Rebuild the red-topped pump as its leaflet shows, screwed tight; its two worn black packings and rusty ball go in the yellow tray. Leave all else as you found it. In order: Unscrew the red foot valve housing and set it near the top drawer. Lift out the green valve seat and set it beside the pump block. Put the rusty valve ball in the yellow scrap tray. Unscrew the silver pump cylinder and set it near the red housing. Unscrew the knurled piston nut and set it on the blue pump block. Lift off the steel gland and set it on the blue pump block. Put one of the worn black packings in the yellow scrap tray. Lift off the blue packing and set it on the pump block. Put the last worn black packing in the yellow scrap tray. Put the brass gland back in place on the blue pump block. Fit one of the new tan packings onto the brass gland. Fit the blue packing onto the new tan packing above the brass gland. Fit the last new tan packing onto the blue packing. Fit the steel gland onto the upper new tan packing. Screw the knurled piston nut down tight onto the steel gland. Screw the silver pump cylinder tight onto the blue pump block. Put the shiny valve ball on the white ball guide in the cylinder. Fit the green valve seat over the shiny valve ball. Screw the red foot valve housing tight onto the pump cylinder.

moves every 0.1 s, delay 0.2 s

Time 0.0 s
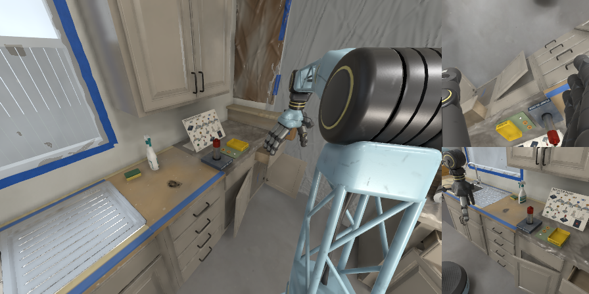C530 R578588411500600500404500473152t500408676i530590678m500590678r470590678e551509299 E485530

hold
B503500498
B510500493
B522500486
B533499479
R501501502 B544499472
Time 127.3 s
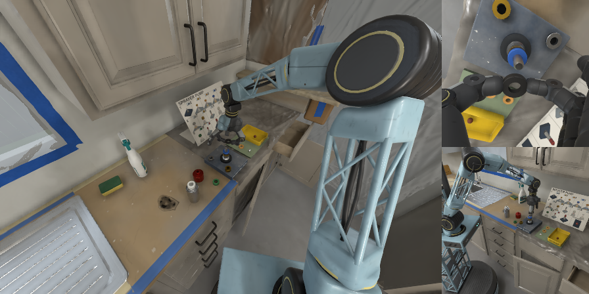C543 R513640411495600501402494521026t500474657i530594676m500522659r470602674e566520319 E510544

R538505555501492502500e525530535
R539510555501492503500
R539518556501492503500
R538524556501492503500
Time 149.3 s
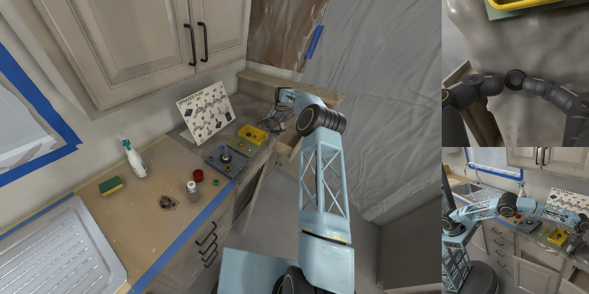C543 R593674476501600499437501577021t500474656i530625657m500518660r470625657e586579364 E510544

Rt500503501m500495500
Rt500504501m500495500
Rm500495500
Rt500504502m500495500
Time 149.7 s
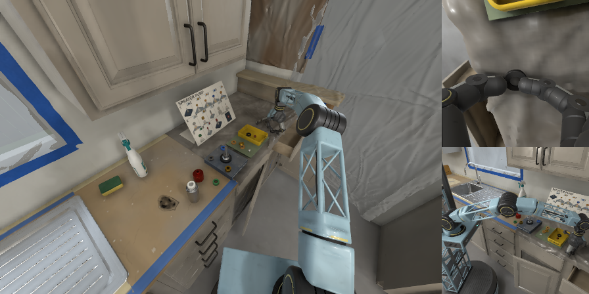C543 R593674476501600500437501577012t500478656i530625657m500513660r470625657e586578364 E510544

Rt500504501
Rt500504501
Rt500504501
Rt500504501
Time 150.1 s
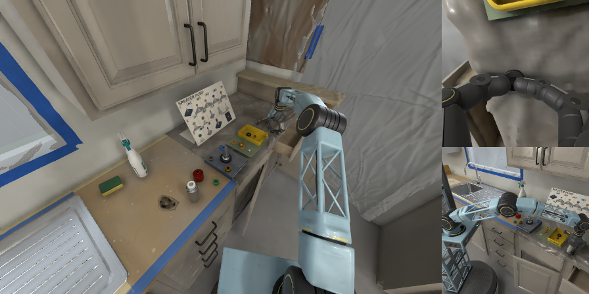C543 R593674476500600500437501577001t500482657i530625657m500507660r470625657e586578364 E510544

Rt500504501
Rt500501501m500505501
R499500501t500497501m500510501
R499497501500501500500t500492501m500515501
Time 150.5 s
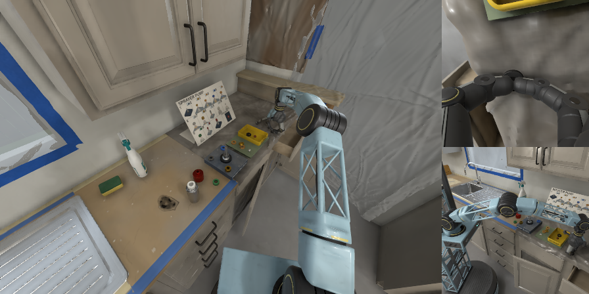C543 R593674476500600500437500577000t500486657i530625657m500508660r470625657e586578364 E510544

R499494500500508500500t500486502m500517500
R500492499500517500500t500487500m500513500
R501494500500529500500t500489500m500509500
R501497501500540500500t500492500m500505500
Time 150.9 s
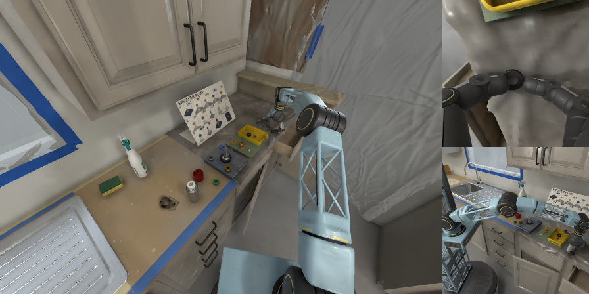C543 R593673476500600500445500584026t500475659i530625657m500525660r470625657e585577364 E510544

R501500500500546500500
R500500500500547500500t500497500
R500500499500544500500
R501500500500539500500
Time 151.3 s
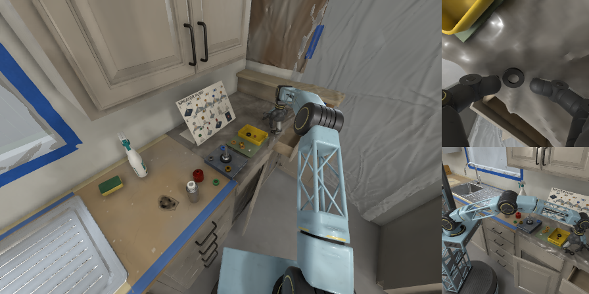C543 R593672476500600500502500600038t500468658i530625657m500530660r470625657e582576364 E510544

R501500500500529500500
R500500500500515500500
hold
hold
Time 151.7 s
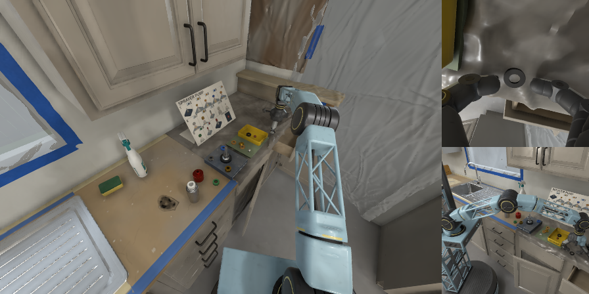C544 R593672476500600500542500591039t500468658i530625657m500530660r470625657e579576364 E510544

hold
R501504500
R502507500
R502508501
R502506501
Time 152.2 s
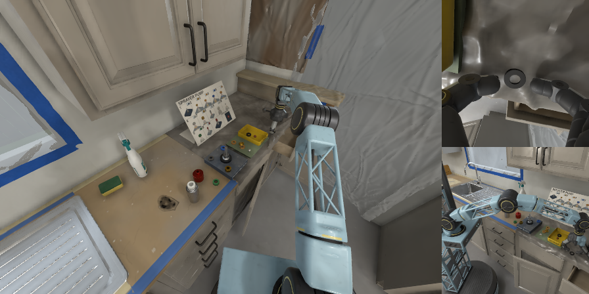C543 R593673476500600500542500591039t500468658i530625657m500530660r470625657e579576365 E510544

R501504500
hold
hold
hold
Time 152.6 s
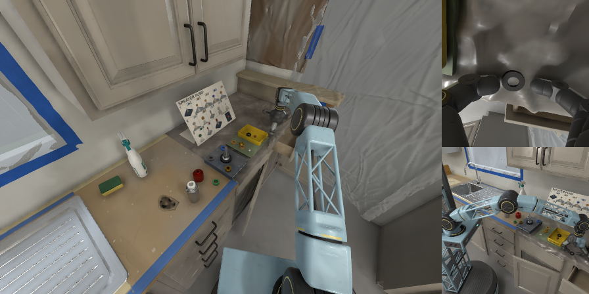C543 R594675476501600501542499591039t500468658i530625657m500530660r470625656e579576365 E510544

Rt500503500m500499500
Rt500507500m500495500
Rt500506500
Rm500495501
Rt500503500m500495500
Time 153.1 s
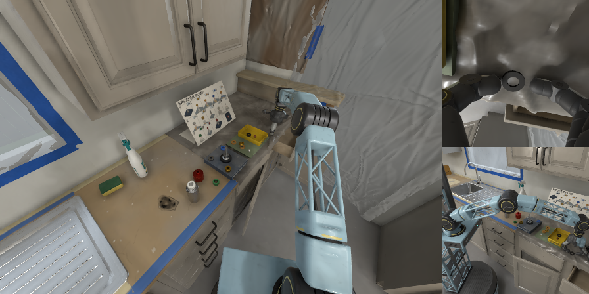C543 R594675476501600501542499591032t500471658i530625656m500527660r470626656e579576365 E510544

Rm500495500
Rt500503500m500495500
Rt500500498i500499501m500497498
Rt500503497i500493506m500492496r500494505
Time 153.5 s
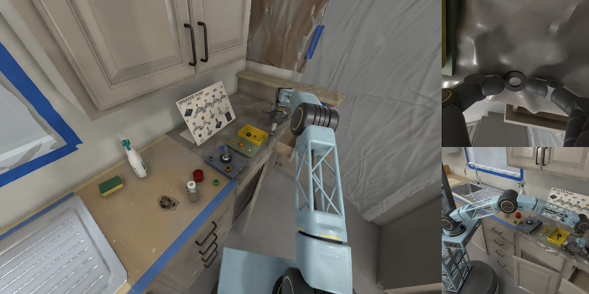C543 R594675476501600501542498591026t500474659i530625656m500523661r470626656e579576365 E510544

Rt500507495m500488493r500493506
Ri500493506m500488494r500493506
R500503499t500509496i500492506m500486494r500493506
Rr500493506
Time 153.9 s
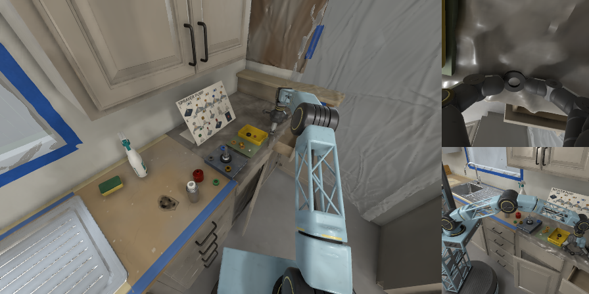C543 R594674477501600502542498591025t500473658i530623659m500522660r470624658e579576364 E510544

Ri500492506r500492506
Ri500492506
Rr500492506
hold
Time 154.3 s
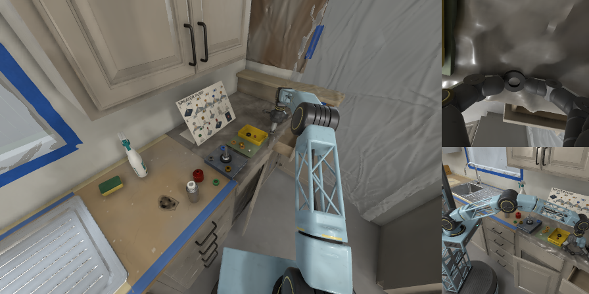C543 R594674477501600503542497591025t500473658i530620661m500522660r470621660e579576364 E510544

Ri500492506r500492506
R499501498
R499496498
R497485497497498501500
R493471497498494501500i500492505m500486493r500492506
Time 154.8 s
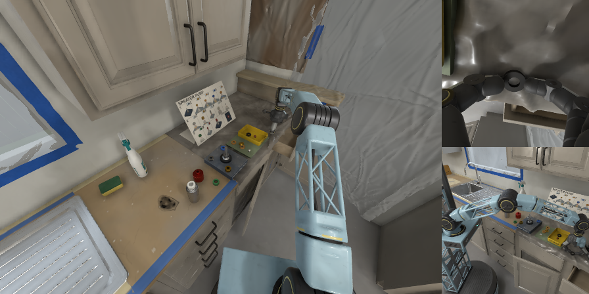C543 R594674477501600503542497591025t500473658i530617663m500522660r470619662e579575364 E510544

R483461496500485500500i500492505r500492505e499480491
R470462494501472500500i500492505r500492505e495473487
R457473490503460500500i500492505r500492505e493467484
R447485489504450500500i500492505r500492505e493468483
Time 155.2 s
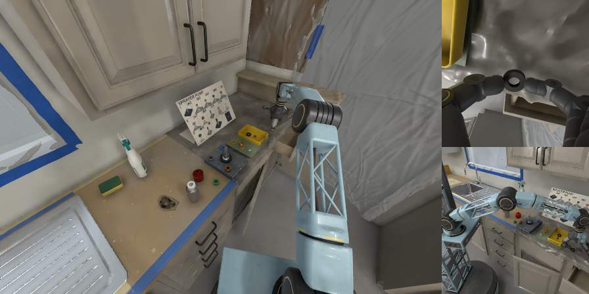C543 R590662475501600502529498596025t500473658i530608669m500522660r470609669e578568360 E510544

R444493487504447501500i500491504r500492504e496473483
R447497488504449501500r500493504e501482489
R456499491503458502500i500495502r500494503e503489492
R469499494502471502500e504495496
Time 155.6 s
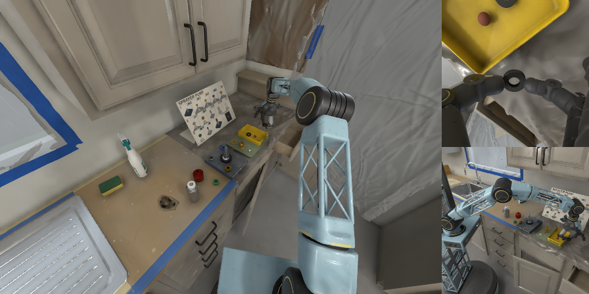C543 R569657471498600507462493592025t500473658i530597675m500522660r470599674e577557354 E510544

R483500497501483502500e503498498
R493501498e502500499
hold
hold
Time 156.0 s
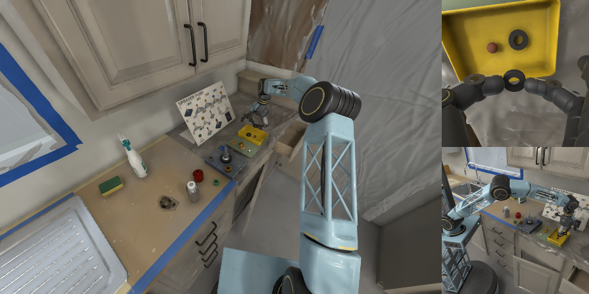C543 R558657468493599508431490572025t500473658i530594676m500522660r470595676e577555353 E510544

hold
R501500500500500500500
hold
R500503500
R500508501
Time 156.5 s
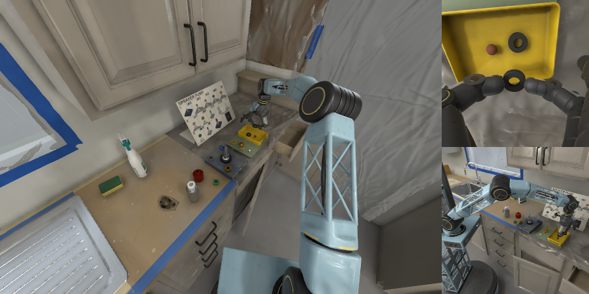C543 R558657468493599508431490572025t500473658i530594676m500522660r470595676e578555353 E510544

R500517501
R501527501
R500530500
R500525500
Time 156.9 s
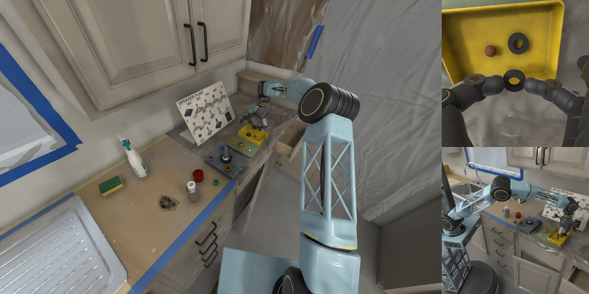C543 R558663469493599507431490572025t500473658i530594676m500522660r470595676e578558355 E510544

R500515500t500505498m500492497
R500507500t500501500m500499500
R500503500t500499500m500501500
hold
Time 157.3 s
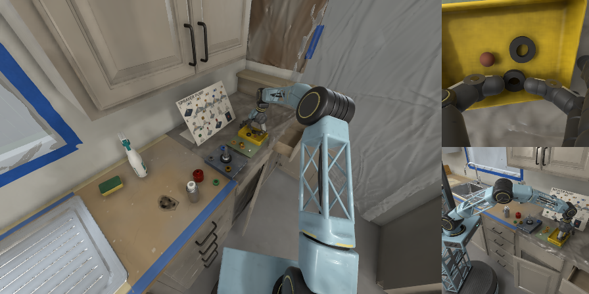C543 R558670469493599507431490572025t500473658i530594676m500522661r470595676e578561357 E510544

Rt500498500m500502500
Rt500496500i500513494m500505500r500512493
Ri500517491m500505500r500517491
Rt500498500i500517490r500517490
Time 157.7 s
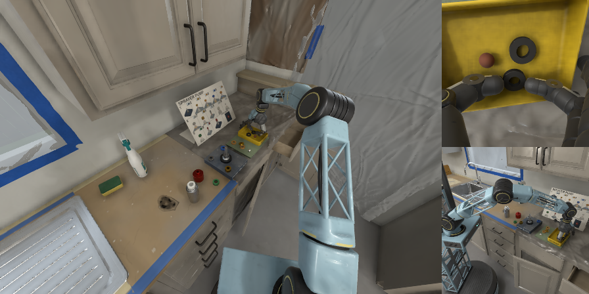C543 R558671469493599508431490572029t500472658i530597675m500524661r470597675e578561357 E510544

Ri500516489r500516489
R500498499i500514490r500513490
R498491497500499500500i500510492r500510492
R494483492500497499500
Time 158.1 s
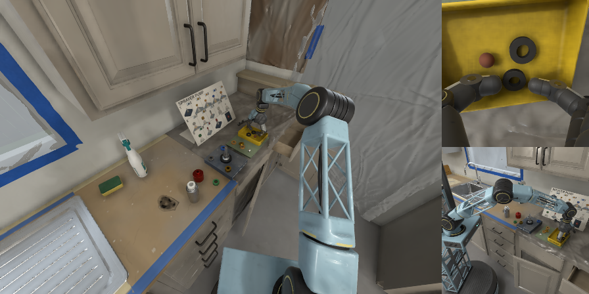C544 R558670469493599507431490572035t500470658i530619662m500528661r470619662e578560356 E510544

R486474482499492499500
R475474470498485498500t500498500i500502499m500502500r500502499
R465482458497479496500
R460493450497476495500
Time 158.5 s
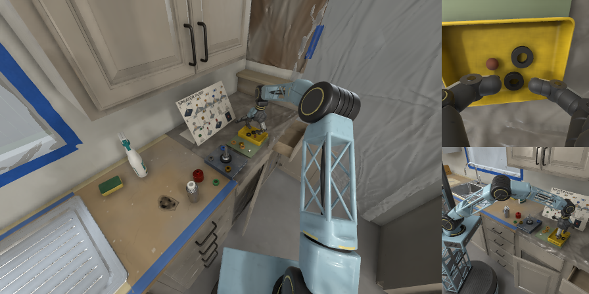C544 R553662462494600506424491564035t500469658i530624657m500528661r470624657e577553351 E510544

R459500450497476496500
R466503457497479496500
R475505470498485497500i500501499
R485506482498492498500
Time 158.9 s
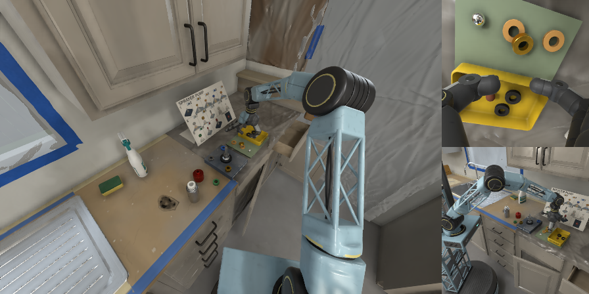C543 R538661443499600502407498537038t500468658i530624658m500529661r470624658e571541343 E510544

R495504492499497500500
hold
R500500500i500502498
hold
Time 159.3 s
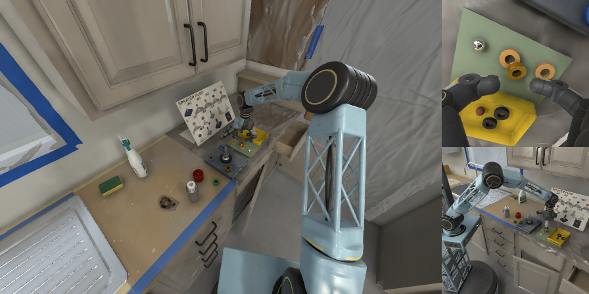C544 R534663438500600501405500530039t500468658i530623658m500530661r470624658e570540342 E510544

hold
R500502501496498501500
R500505502490495502500
R500510503485493503500
R499513503483492504500
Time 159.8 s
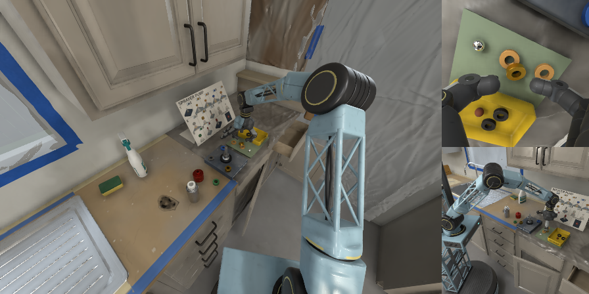C543 R534663439499600495404501527039t500467658i530623659m500530661r470624658e571543345 E510544

R499513503483492503500
R499514503485492502500
R499512502488494501500
R499510501492497501500t500502500i500502498m500498500
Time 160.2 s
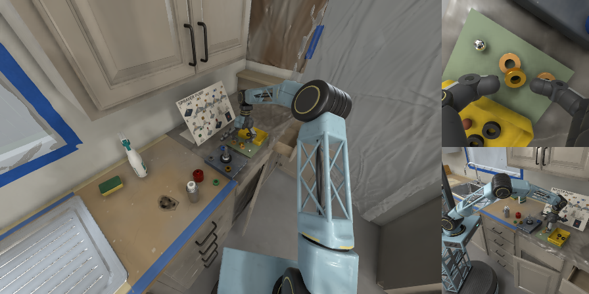C544 R534668439497596473401502516039t500467658i530623659m500530661r470624658e571559357 E510544

R500506500t500505500m500495500
R500504500t500505500m500494500
Rt500504500m500494500
R500500500500499500500t500503500m500494500
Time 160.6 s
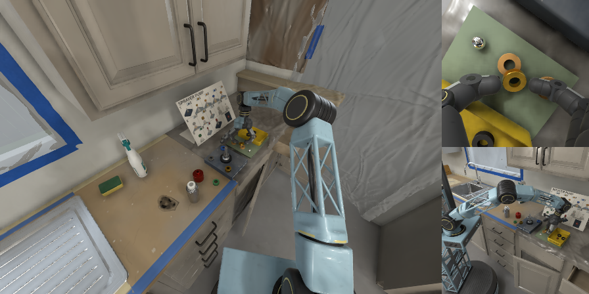C544 R534671439497594466401502513031t500471658i530622660m500526661r470624658e570565360 E510544

Rt500503500m500494500
Rt500499499m500498498
Rt500501498i500501499m500495497r500499501
Ri500498501r500496503
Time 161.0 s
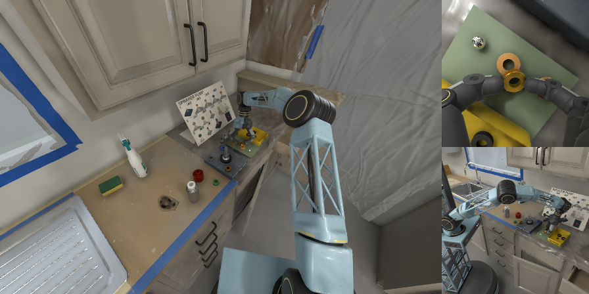C543 R534671440497594466401502512026t500473658i530622660m500522661r470624658e570565361 E510544

Rt500504499i500496503m500494498r500494505
R500498500t500505499i500496503m500493498r500494505
R500494500i500498502m500492497r500492506
R499487499500501500500t500506498i500499501m500491496r500492506
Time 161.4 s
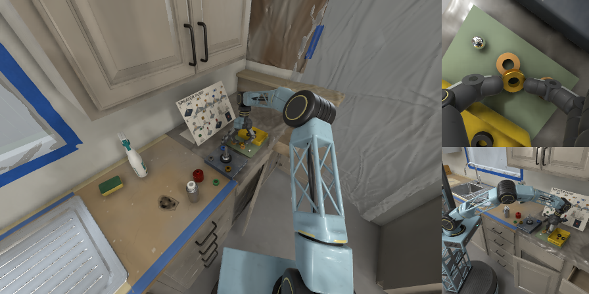C543 R534671439497594466401502512025t500472658i530614666m500521660r470618663e570565361 E510544

R498476497501501500500t500507497i500499501m500490495r500493505e503488492
R495466492502503500500i500497502m500489495r500493505e505477485
R489458484505507500500
R482454473507512500500i500497502r500496503e508449463
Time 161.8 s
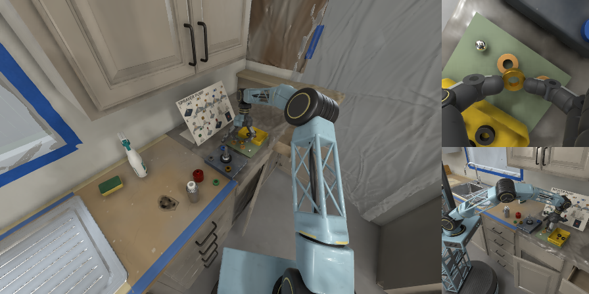C544 R533663438497594467401502514025t500473658i530611668m500521660r470609669e571560357 E510544

R474454462510516500500i500496502r500498501e519445453
R470457455512519499500i500496502r500500499e527447448
R466462450514521498500i500496502r500502499e527451446
R464470449513521498500i500494503e517457448
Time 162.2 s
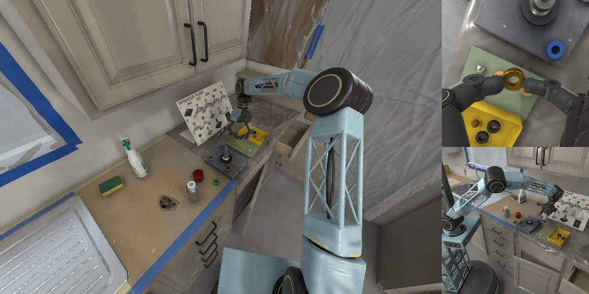C544 R523645425492598481406499534025t500473658i530606671m500521661r470603673e577539340 E510544

R467483454512519498500i500494503e499462453
R474495463509516498500i500494503
R481502474506512498500i500494503
R489503485503507499500e483486483
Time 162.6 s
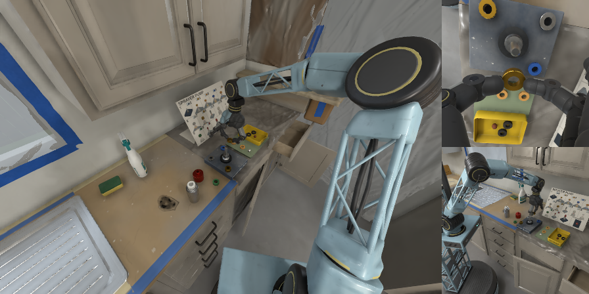C543 R511638408493600501418494557025t500473658i530600674m500521661r470606672e578523321 E510544

R496502494
R500500498
hold
R501499500500500500500
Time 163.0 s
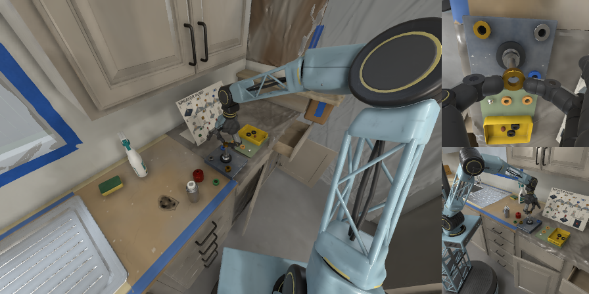C543 R508638403495600504422493562025t500473658i530596676m500521661r470606671e574519316 E510544

hold
hold
R500501501500500497500
R499502502499500492500
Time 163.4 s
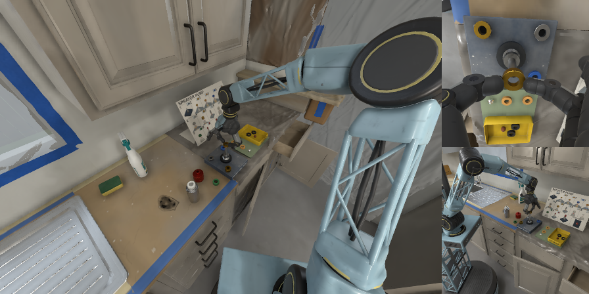C543 R508638403495600504422493562025t500473658i530596676m500521661r470606671e574519316 E510544

R498506502499500492500
R499510500
R501513499
R501515500
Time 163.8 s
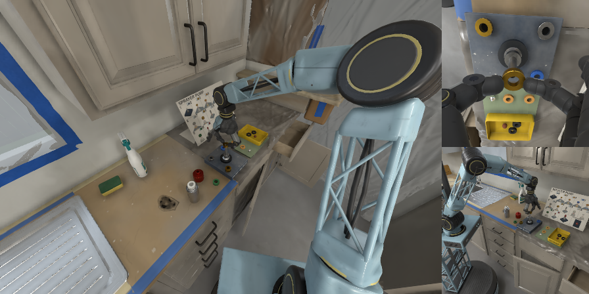C544 R508641404503600503422500562025t500473658i530596676m500521661r470606671e570521319 E510544

R499517500
R500517500
R500516500501500500500
R500517500
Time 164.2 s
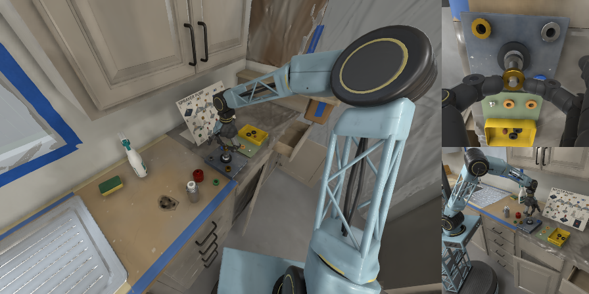C544 R508647404503600503422500562024t500473658i530596676m500520661r470606671e569522322 E510544

R500517500
R500517500i500499500m500491496r500501499
R500513500t500503499m500496498
R500509500t500499500i500501500m500500501r500501500
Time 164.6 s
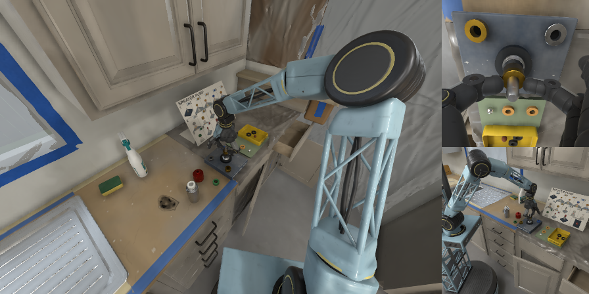C543 R508654404503600504422500562024t500473658i530596676m500520661r470606672e569524325 E510544

Ri500501500m500501500
Rt500499500
Rt500498500m500502500
Rt500497500m500503500r500499501
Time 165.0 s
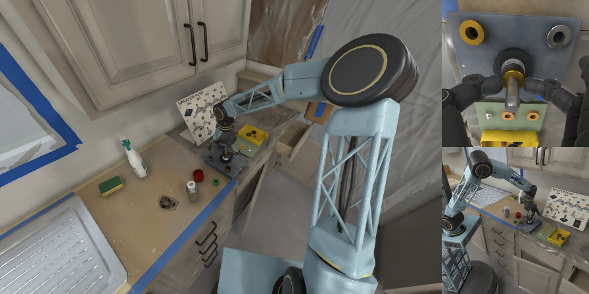C543 R508656404503600504422500562026t500472658i530596676m500521661r470606672e568525326 E510544

Rt500494500i500505497m500507500r500503499
Ri500516491m500508500r500511493
Rt500498500i500517490r500508494
Rt500501500i500516489r500513490
Ri500513490r500510492
